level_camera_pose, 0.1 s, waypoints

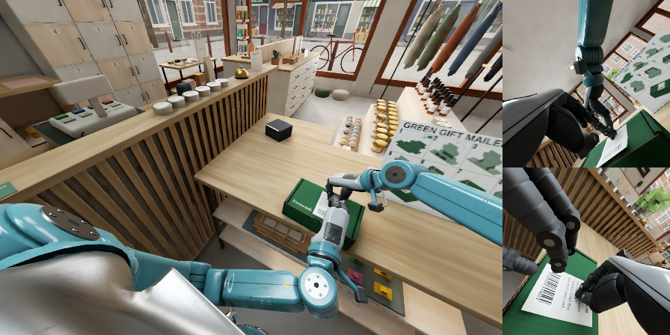R 275 463 351, -1 100 2, -59 -2 81, 0, tips 13 48 120, 22 45 124, 3 48 123. L 232 415 269, 34 59 74, -25 81 -53, 21, tips 15 -29 124, 21 -64 125, 5 -65 125. Base. Head 33 42. Camera 1369, 0 67 74, 100 0 0
R569616338499600502441498581000t500500500i500500500m500500500 L558604317534559574475581447021t500500500i500500500m500500500 B500500500 E500500

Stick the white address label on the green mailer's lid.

R569619337499600500441499581000t498494501i501506503m499504503 L558604317534559574475581447018t500498500i500501500m500503500 E496497
